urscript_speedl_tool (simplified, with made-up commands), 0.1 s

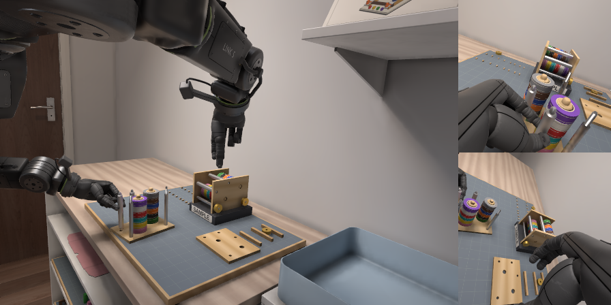R -13 130 592, 0 100 0, -8 0 100, 53, tips 13 6 104, 20 72 105, 5 72 105, -8 34 56, -18 32 50. L -270 305 747, 79 52 -32, -37 -1 -93, 3, tips 13 -27 105, 13 -48 106, 5 -37 57, -8 -35 50, -18 -34 46. Base. Camera 401, 1 20 98, 100 -6 0

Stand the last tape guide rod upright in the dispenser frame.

right: speedl(in_tool([0.000, 0.000, 0.000, 0.00, 0.00, 0.00]), a=5)
right: rq_move(85)
right: set_thumb([0.000, 0.000, 0.000])
right: set_index([0.000, 0.000, 0.000])
right: set_middle([0.000, 0.000, 0.000])
right: set_ring([0.000, 0.000, 0.000])
right: set_little([0.000, 0.000, 0.000])
left: speedl(in_tool([-0.015, -0.004, 0.005, 0.00, 0.00, 0.00]), a=5)
left: rq_move(255)
left: set_thumb([0.000, 0.000, 0.000])
left: set_index([0.000, 0.000, 0.000])
left: set_middle([0.000, 0.000, 0.000])
left: set_ring([0.000, 0.000, 0.000])
left: set_little([0.000, 0.000, 0.000])
set_base([0.000, 0.000, 0.00])
